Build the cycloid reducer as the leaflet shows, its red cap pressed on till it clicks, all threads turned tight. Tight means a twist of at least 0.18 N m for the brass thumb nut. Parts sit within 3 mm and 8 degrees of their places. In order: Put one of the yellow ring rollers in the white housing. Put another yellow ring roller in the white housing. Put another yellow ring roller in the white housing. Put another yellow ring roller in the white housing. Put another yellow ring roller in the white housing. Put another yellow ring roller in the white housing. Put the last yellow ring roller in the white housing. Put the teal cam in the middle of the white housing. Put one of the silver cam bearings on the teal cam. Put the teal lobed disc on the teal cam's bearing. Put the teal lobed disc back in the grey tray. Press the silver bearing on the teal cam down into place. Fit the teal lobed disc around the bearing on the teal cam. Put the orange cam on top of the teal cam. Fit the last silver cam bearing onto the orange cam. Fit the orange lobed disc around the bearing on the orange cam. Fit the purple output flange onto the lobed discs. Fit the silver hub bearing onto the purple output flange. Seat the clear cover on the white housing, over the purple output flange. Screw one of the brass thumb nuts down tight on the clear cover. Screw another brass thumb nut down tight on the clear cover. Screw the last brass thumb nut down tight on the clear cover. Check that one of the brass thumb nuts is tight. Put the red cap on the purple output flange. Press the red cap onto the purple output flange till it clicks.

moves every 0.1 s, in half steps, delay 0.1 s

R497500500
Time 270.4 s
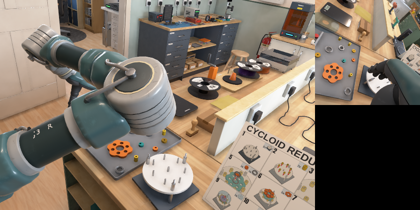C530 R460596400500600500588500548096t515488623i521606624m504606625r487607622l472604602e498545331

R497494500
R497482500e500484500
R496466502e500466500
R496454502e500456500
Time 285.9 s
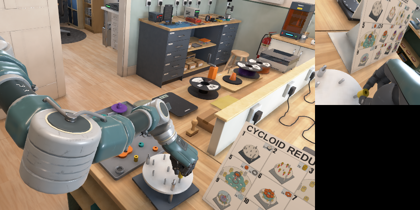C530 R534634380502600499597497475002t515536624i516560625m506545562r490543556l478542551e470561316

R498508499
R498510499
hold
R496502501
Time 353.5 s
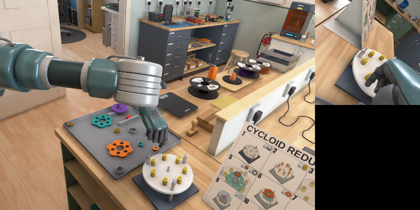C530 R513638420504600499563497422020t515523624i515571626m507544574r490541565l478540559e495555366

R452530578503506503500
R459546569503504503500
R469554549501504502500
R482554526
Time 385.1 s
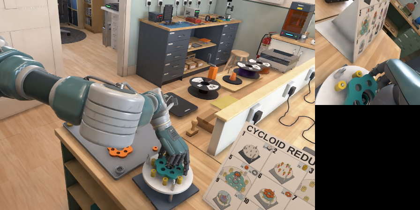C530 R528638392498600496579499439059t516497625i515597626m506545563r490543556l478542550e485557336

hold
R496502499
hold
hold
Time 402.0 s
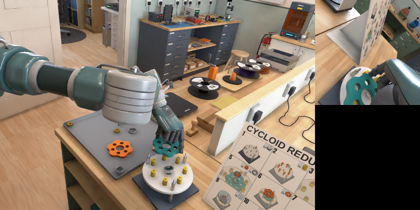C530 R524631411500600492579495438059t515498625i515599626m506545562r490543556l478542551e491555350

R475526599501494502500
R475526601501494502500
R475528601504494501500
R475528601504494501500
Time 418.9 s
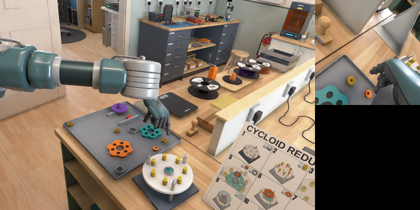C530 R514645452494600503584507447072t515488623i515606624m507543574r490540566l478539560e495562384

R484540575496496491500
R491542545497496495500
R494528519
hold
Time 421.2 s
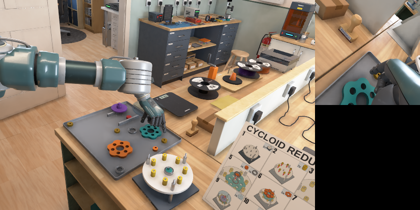C530 R512656466499600500586501449072t515488623i515606624m507543574r490540566l478539560e490570404

R498526501
R496516499
hold
hold
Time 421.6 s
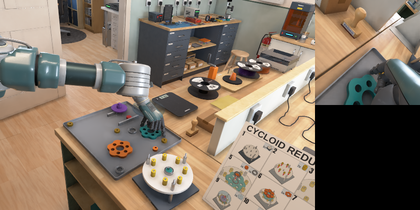C530 R512661466499600501586501449072t515488623i515606624m507543574r490540566l478539560e489573405

R498498499
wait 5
Rt499509501i500497501
Rt500510502i500495502
Rt500509501
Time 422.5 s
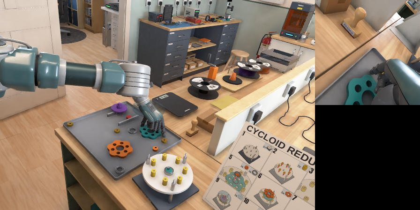C530 R512661466499600501586501449066t515493624i515604624m507543574r490540566l478539560e489573405

Rt500507500i500493501
Rt500502500i500498500
Rt500515502i500487503m500500498r500501499l500501499
Rt501528501i501475503m500500497r500500497l501500497
Rt501537500i501468503m500500497l501501497
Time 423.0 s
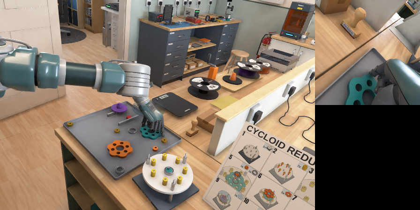C530 R512661466500600501586501449061t515496624i515600625m507543574r490540566l478539559e489573405

R496494499m500500497r500500497
R500474494t501536498i501468502m500500497r500500497l501501497
R503452484501502498500m500500497r500500497
R505434460501504498500t502535498i502467502m500500497r500500497l500500498
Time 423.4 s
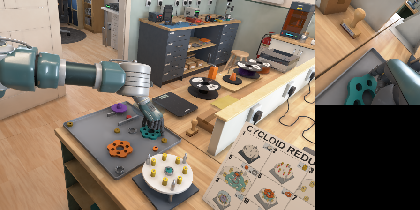C530 R512659466499600500586501449058t515498625i515599626m507543570r490540562l479540556e490572404

R508432436500504500500m500500497r500500497l500500498
R516442417500506500500
R519454406500506500500m500500497r500501498l500501498
R519462399500506500500
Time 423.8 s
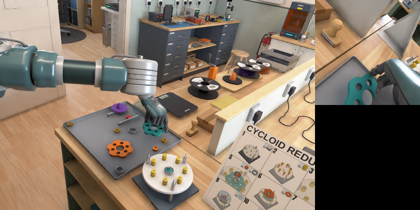C530 R515646454500600501585500447058t515499625i516600626m507544566r491540558l479540553e494564391

R518462397499508502500
R518464395499508502500m500501498r499501499l500501499
R520464395500508500500
R520466395498506499500e484480404
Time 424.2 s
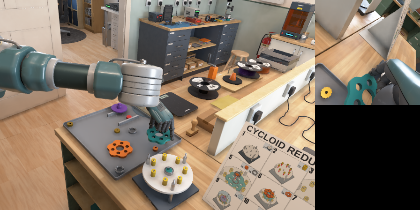C530 R519639433500600501582501443058t515499625i516600626m507544564r490541557l479541552e495559369

R520464397498506499500m500501500r500501499
R519464399500508500500
R520470397500508500500
R519480399498506499500
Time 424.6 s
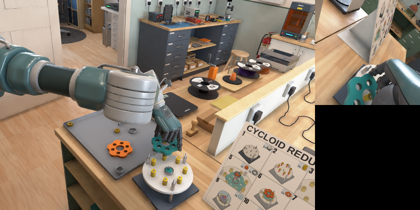C530 R524631411500600501579501439059t515499625i516600626m507545563r490542556l478542551e491556348

R517498407498506499500
R510524438
R505540468
R501530490
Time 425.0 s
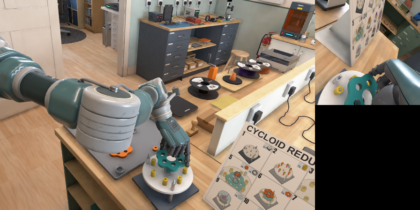C530 R528631393500600501577501436059t515499625i516600626m507545563r490542556l478542551e484558333

hold
hold
hold
hold
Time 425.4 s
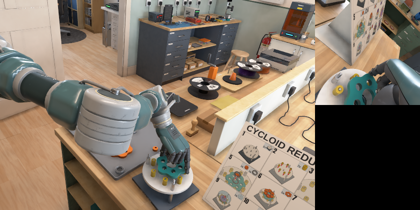C530 R529635392500600501577500436059t515499625i516600626m507545563r490542556l478542551e484559333

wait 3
Rt503535498i500467502r500501500
hold
hold
R495502503498500501500
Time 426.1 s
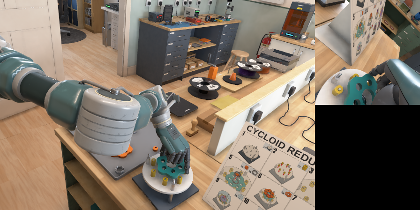C530 R529635392500600501577500436059t516499625i514600626m507545563r490543556l478542551e484559333

R494504505494500505500
R494506507492500506500
R494506505494500505500t500535498
R495508503497500503500
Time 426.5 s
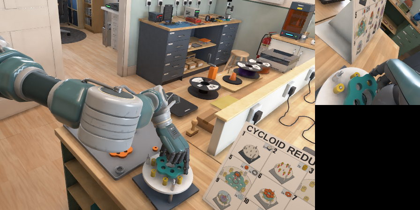C530 R528636392498600497576500436059t517499625i514600625m507545563r490543556l478542551e485558336

R496510501
R498510501
R498510499t499535498i503467502
hold
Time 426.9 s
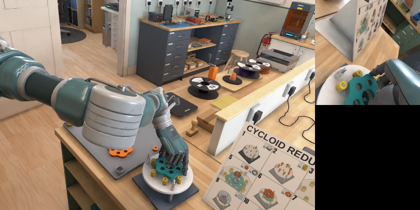C530 R528638393496600496577500436059t517499625i514599625m507545563r490543556l478542551e486559337

hold
hold
R498504501
R498512501
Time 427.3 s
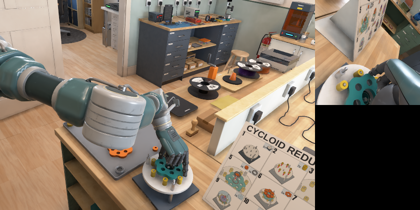C530 R528639392496600496577500436059t515499625i516600626m507545563r490543556l478542551e486559337

R498518501
R498516501
R498512499
R496508499t503534498
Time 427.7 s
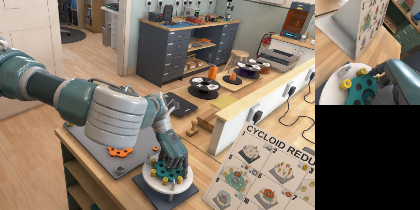C530 R528643393496600496576500436059t514499625i516600626m507545563r490543556l478542551e487560339

hold
hold
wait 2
R498500499t503526500i500475503
R498498499t501509501i500492502
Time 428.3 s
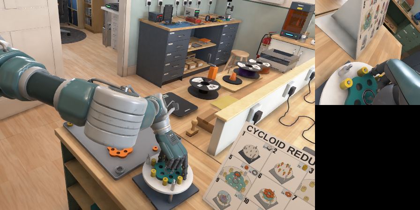C530 R528643393496600496577500436059t514499624i516600626m507545563r490543556l478542551e487560339

Rt500499500i500501500
hold
R496498501t499499500i500501500
R496496501t499499500i500501499
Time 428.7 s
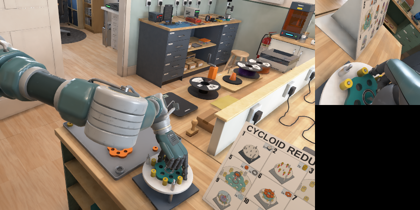C530 R528643393496600496576500436063t515496624i516602625m507545563r490543556l478542551e487560339

R496490501t500498500i501503499
R498482501t500498500
R498478501
R496478499t500497500i499502499m500499503r500499502l500499502
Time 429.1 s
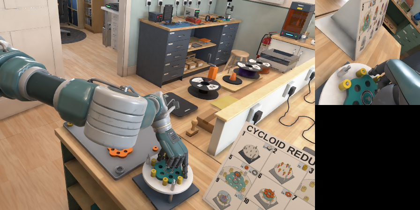C530 R528641393496600496576500436065t514494624i517602625m507545563r490543556l478542551e487560338

R496484499t501497500i499501500m500498507r500497504l501497503
Rm500498507r500498506l500498505
Rm500499507l500499503
Ri499500500m500500505r500500503l500500502
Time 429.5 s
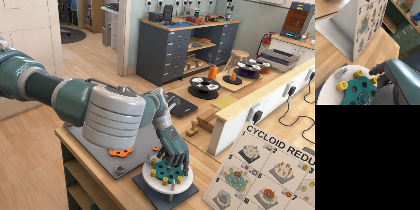C530 R528639393496600496576500436067t515491624i516603625m507543570r490540561l478539555e486559337

R498496501498498499500t500504501i499495501r500500504l501500504
R496474507500496500500t500510501i499489501
R492456519501488498500t500513500i500487500
R482460549502468499500t500510500i500490500e501488504
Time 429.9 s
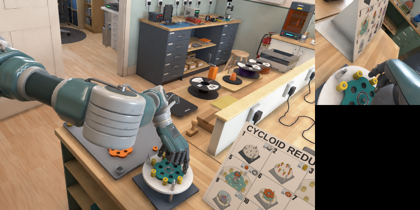C530 R528636394496600496578500437056t515497625i515594626m507543574r490540565l479539559e486559337

R473482580502448499500t500509499i500490499e508486521
R469508599502436499500t500511500i500488500e516494532
R470528604504432499500t500511500i500488500
R468538603504432499500t500511500i500489500
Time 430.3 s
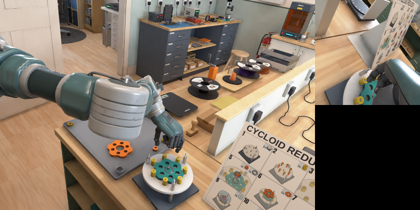C530 R523634410499600496595500470036t515511625i515580625m507543574r490541566l479539560e488556341

R466540601504432499500t500509500i500495500
R469550593504438499500t500500499i500497500
R475560580506446502500t501509498i502487497m500500499r500500499l500500499
R483564551504464501500t500502500i500498500m500500501r500500501l500499500
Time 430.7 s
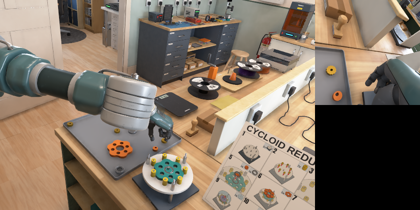C530 R517643430500600499599500515024t515519624i515572625m507543574r490541566l479539560e491559350

R491558524502482501500t500507499i500494499m499500500r499500500l500500499e507518531
R494538507t501516497i501487497m500500498r500500498l500501498
Rt500499501i500504501m500500501r500499500l500500501
Rr500500501l500500501
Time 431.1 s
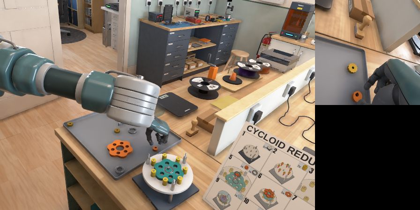C530 R516653436499600500596501527005t516531622i516559623m506543572r490540565l478540558e493562357

R498498499t499491502
Ri499504500
hold
R498508499
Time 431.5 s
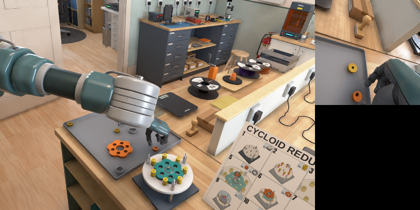C530 R516653436499600500596501527019t515523624i515571625m507543575r490540566l478539559e493562356

R498522499501500498500
R498532499
R498532501
R498522499
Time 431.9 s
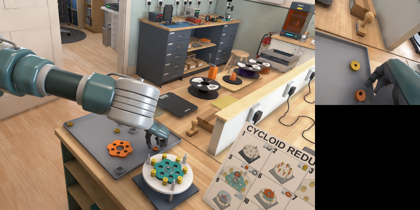C530 R516658436500600500596500527019t515523624i515571625m507543575r490540566l478539560e493564358

hold
R496500499
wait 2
Rt500506500i500496500
hold
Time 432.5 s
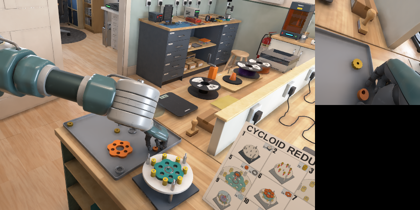C530 R516660436500600500596500527019t515523624i515571625m507543575r490540566l478539560e493565359

Ri500496500
Rt500505500i500496500
Rt500505500i500496500
Rt500505500i500495500
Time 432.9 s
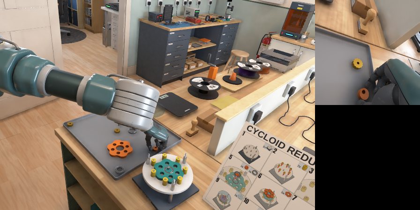C530 R516660436500600500596500527013t515527625i515567625m507543575r490540566l478539560e493565359

Rt500506500i500495500
Rt500504499i500497500
Rt501507498i501495499m500500499r500500499
Rt501513496i502489497m500500497r500500497l501500497
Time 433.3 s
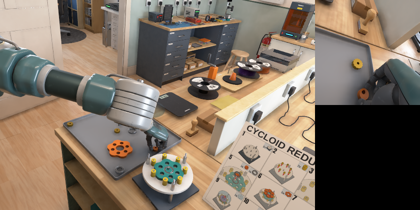C530 R516660436500600500596500527009t515530625i515564626m507543575r490540566l478539560e493565359

Rt501517494i502485494
Rt501516495m500500497r500500497
R498488499t501517495i503484495m500500497r500500497l501501498
R498464499m500500497l501501498
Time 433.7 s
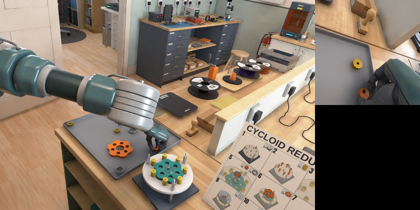C530 R516660436500600500596500527006t515532624i515563625m507543572r490540563l479539557e493565359

R499436496501506498500m500500497r500500497l500500498
R499416489501518498500t501516495m500500497r500500497l500500498
R502416473500538500500e496470478
R507428456500564500500i502483494m500500497r500501497l500501498e499476489
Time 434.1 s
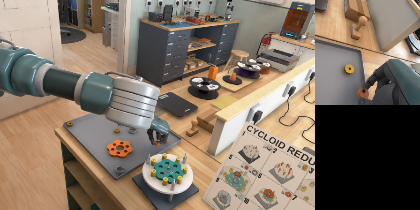C530 R516649434501600500598499522006t515532624i516563626m507543568r490540560l479540554e493561355

R509448442500582500500
R510468438500588500500m500500497l500501498
R508480436500590500500
R509486434500592500500t502516495i502484495m500501498r500501499l500501499
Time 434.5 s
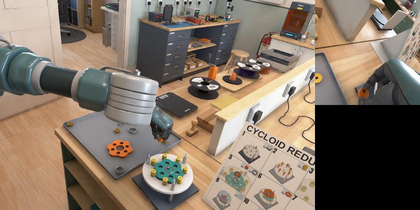C530 R518638424501600501596500471006t515532624i516563625m507544565r490541557l478541552e492558353

R509486434498594501500
R509486434498592501500
R508486436498592499500r499502499e502498501
R509488434500592500500e500498494
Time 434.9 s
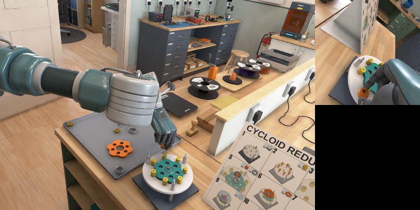C530 R521635410500600500559500419006t516532624i515563626m507544563r490542556l478542551e493559354

R510488436500590500500e499500489
R510492436500588500500e496506486
R507502448498574499500e497504489
R502518463498552499500e497510495
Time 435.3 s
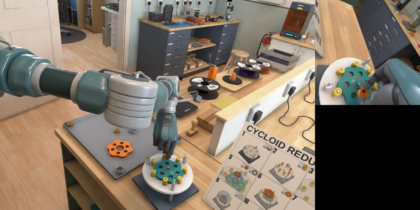C530 R523633397500600501498501400007t516532624i515563626m507544563r490543556l478542551e492559352

R499522481500528500500
R498514491
R499502498500502500500
hold
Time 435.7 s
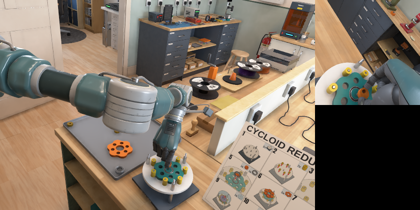C530 R524636392500600500473500404007t516532624i515563626m507544563r490543556l478542551e492561351

R496498501
R497502503500496500500
R498506506497492503500
R498510506497490503500
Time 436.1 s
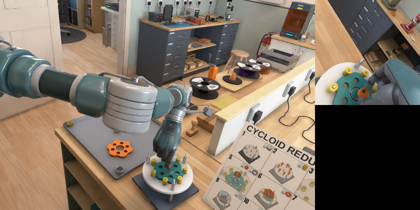C530 R524637392500600500474500403007t516532624i515563626m507544563r490543556l478542551e492561351

R499508504
R498508501
R496508499
R496508499t501515495i503483494m500501500
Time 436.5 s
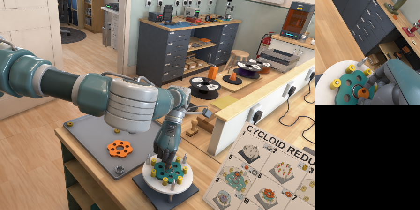C530 R524639393498600499478498403006t516532624i515563626m507544563r490543556l478542551e492561353

hold
hold
hold
R496502501
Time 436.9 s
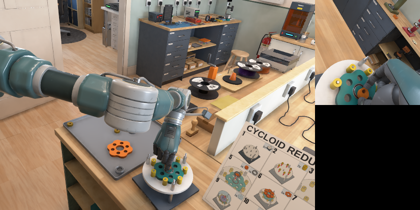C530 R524640393498600499478498403007t516532624i516563625m507545563r490543556l478542551e492562353

R498504501
hold
hold
hold
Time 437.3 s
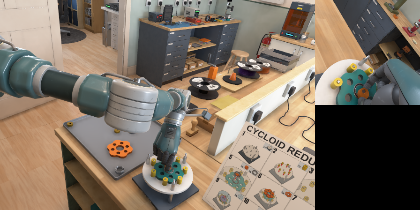C530 R524640393498600499478498403007t516532624i516563625m507545563r490543556l478542551e492562353

Rt501508498i501492498
Rt499500500i500499500
Rt500499500i500501500
R496498499t500498500i500501500
Rt500498500i500501500
Rt500497500i500502500
